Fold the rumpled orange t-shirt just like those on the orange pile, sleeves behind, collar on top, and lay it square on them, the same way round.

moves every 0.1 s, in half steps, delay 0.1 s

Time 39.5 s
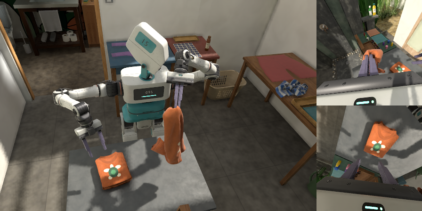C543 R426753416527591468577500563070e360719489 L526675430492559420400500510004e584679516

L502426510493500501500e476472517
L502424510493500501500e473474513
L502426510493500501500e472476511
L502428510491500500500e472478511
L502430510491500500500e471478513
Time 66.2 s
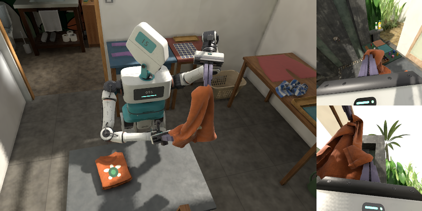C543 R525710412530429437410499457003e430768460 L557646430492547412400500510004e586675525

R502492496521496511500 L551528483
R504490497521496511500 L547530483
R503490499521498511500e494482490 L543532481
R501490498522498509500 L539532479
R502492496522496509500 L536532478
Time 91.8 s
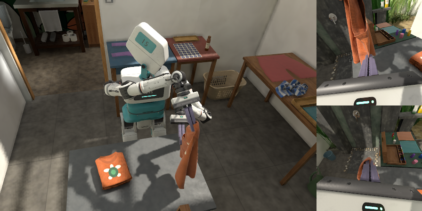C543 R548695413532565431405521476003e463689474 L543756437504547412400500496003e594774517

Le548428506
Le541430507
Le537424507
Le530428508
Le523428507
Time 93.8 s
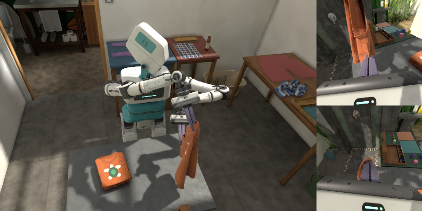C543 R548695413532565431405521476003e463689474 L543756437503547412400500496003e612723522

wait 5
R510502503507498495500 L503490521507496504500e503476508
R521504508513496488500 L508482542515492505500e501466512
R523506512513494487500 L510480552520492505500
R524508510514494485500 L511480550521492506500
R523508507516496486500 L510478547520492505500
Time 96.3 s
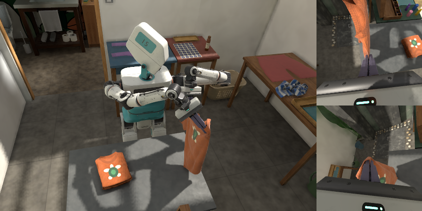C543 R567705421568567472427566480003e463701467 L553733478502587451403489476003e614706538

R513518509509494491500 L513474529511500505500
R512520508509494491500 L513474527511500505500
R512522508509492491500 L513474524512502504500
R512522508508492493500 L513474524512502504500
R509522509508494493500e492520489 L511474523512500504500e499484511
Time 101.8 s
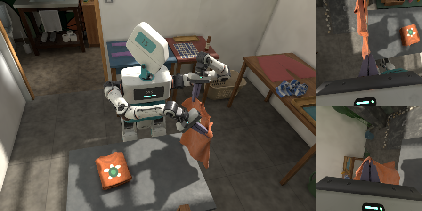C543 R573717426580559493441579484003e461715460 L560718491494596471404486476003e613699545

R549502513502500487500 L557504515e514524534
R545504513502500487500 L552504513e511516541
R538506510503500486500 L544504511e507512539
R534506508503500486500 L539506511e505510534
R530508508504500488500 L534508508e504510529
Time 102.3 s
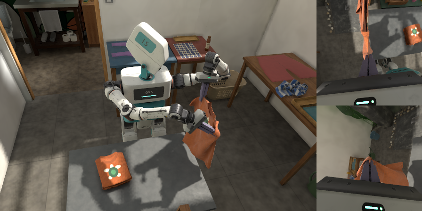C543 R585718430586550495450585486003e466718463 L574719495493596471404486476003e617705554

R525508508504500488500 L526508506e503510521
R518512504503500486500 L518510504e503510513
R511514501502500487500 L510512503
R503524499 L504522500501500498500
R500534500501500498500 L502532501502500496500
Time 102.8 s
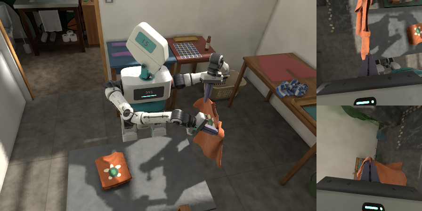C543 R591721431592540497460591489003e467726462 L580721497493596471404486476003e618708560

R500546500 L500544500502500496500
R500554500 L498552499502500496500
R500550500 L496550500500500496500
R500538500 L496540500500500496500
R500522500 L497522501
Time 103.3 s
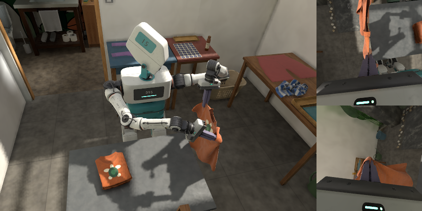C543 R591733431592539497461591489003e465735460 L580733496497596472403490476003e619714562

hold
L500500500
hold
hold
hold
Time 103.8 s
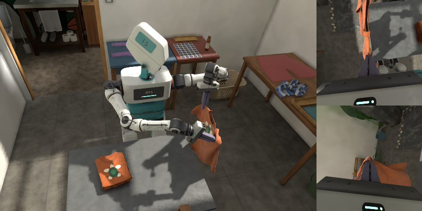C543 R591736431592539497461591489003e464737460 L580736496498596473403491476003e619715563

hold
hold
hold
hold
hold
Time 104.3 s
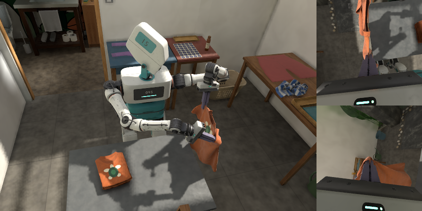C543 R591736431592539497461591489003e464737460 L580736496498596473403491476003e619715563

hold
hold
hold
hold
hold
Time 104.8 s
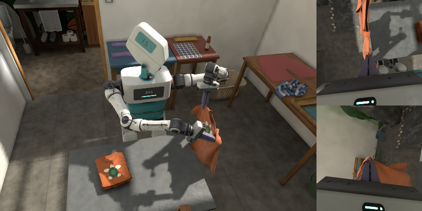C543 R591736431592539497461591489003e464737460 L580736496498596473403491476003e619715563

hold
hold
hold
hold
hold
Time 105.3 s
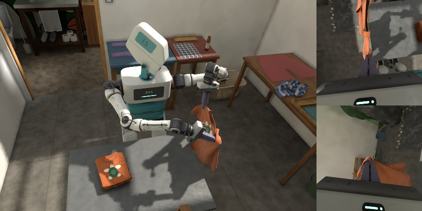C543 R591736431592539497461591489003e464737460 L580736496498596473403491476003e619715563

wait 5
R496500500 L496500498
R484502496500500504500 L482502496503500499500
R469504491500498509500 L463502493505500498500
R461504489499496511500 L456504489505500498500
R459508488499496511500 L454506488505500498500e490466470
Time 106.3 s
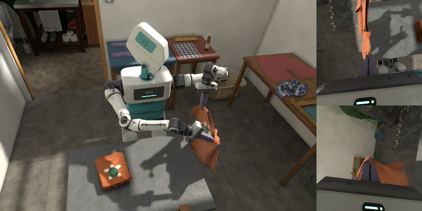C543 R587736430591542497458590489003e462736459 L576737495499597475403493475003e619712560

R461510489499496511500 L454510488505500498500e487462469
R458510490499496511500 L453510490505500498500
R458510490499496511500 L452512489505500498500
R457512487499498511500e474494489 L452512489507500499500
R456514489499498511500e472492488 L453514487507500499500
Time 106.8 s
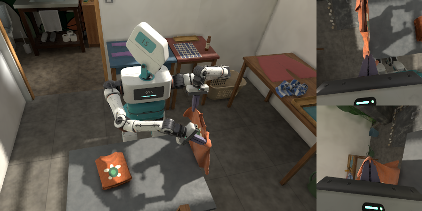C543 R576739427586551500449585487003e456735456 L563739492502598480403497475003e615702550

R454516488501496512500e475496492 L451516487505500498500
R453516487501496512500e475496492 L450516488505500498500
R453516487499496511500 L448516487505500498500
R451518487501496512500 L446518487506500501500
R449520486501496512500 L445522486506500501500e468472453
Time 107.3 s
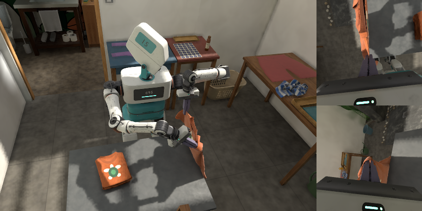C543 R563743424580560502441579485003e448734453 L549744489504599486403501475003e608694537

R447526485501496512500 L445526486506500501500e462472452
R445532486500496513500 L440530486507500499500
R442536487502496514500 L440534486509500500500
R442538487502496514500 L438536485508500502500
R441540484500496513500 L438540485506500501500
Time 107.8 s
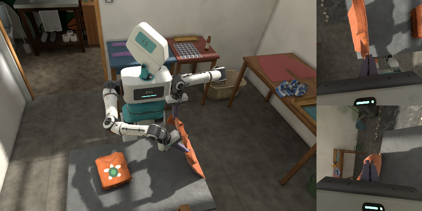C543 R548751420572569505433572483003e441735452 L533751485505600494403503475003e597688522

R443542485501496512500 L440542486506500501500
R443544485501498512500 L440542486506500501500
R445544486500496513500 L443544485506500501500e446504451
R446544487502496514500 L445544486508500502500e446506455
R450544488502496514500 L448544487508500502500
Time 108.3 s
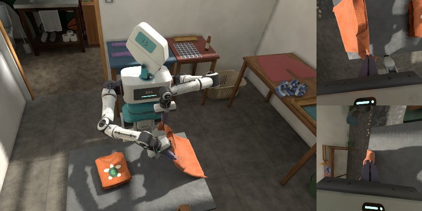C543 R532763415563577508425564481003e433739451 L516763480505600501403505475003e583688506

R453546487501498512500 L450544488506500501500
R453548487499498511500 L453546487505500498500
R454550488499498511500 L453550487505498498500
R457552487500500509500e475508501 L454552488504498500500
R457554487500500509500e477512502 L456554489504500500500
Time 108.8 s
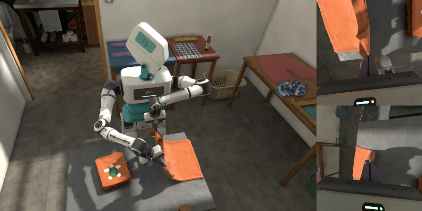C543 R518776412554583510419555479003e427742451 L502776477505600508403507475003e569694494

R458554490500498509500e483516503 L456554489504500500500
R460554491499498511500 L458554490505500498500
R462554490499498511500 L462554490505500498500
R467550490500498509500 L466550492504500500500
R469548491500500509500 L468546493504500500500
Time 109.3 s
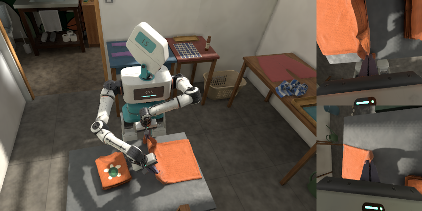C543 R507791409546588510415548478003e422746452 L491792474507599514404510476003e555703486

R470546494500500509500 L470544494501500498500
R472542493499500506500 L472542493e459518493
R474540494498500504500 L475540492496500498500e462516495
R476538495498500504500 L477538493496500498500
R479536494497500505500 L478536496497500496500
